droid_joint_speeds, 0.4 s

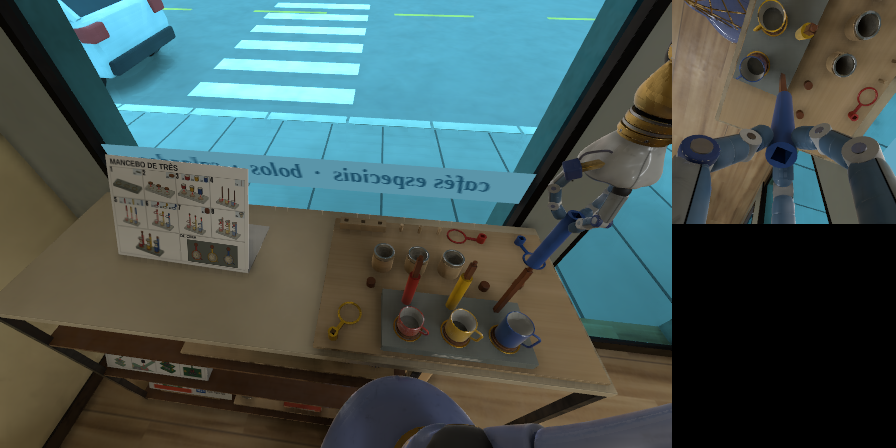R joints -91 -37 -77 81 -38 104 11, 407 -189 367, 2 0 -100, 99 -11 2, 19, tips 0 -19 146, 14 8 145, -16 8 146. Torso joints 572. Base. Camera 20 161 698, 69 9 -72, 12 -99 0

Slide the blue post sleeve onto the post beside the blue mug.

[-0.04, -0.02, -0.04, 0.08, -0.04, -0.04, -0.04, 0.97, 0.000, 0.000, 0.000, 0.000, 0.000, 0.000, -0.003, 0.002, 0.000, 0.000, 0.000, 0.000, 0.000]
